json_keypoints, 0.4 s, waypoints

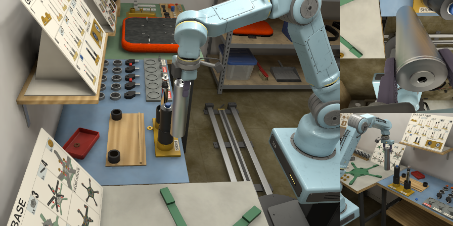R 587 59 329, 0 1 -100, 21 -98 0, 49. Camera 740 858 848, -11 -80 -59, -99 10 6
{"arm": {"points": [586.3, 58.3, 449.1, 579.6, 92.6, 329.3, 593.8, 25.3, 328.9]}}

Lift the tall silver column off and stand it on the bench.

{"arm": {"points": [598.9, 87.6, 359.1, 593.5, 116.7, 239.1, 605.7, 59.0, 239.1]}}
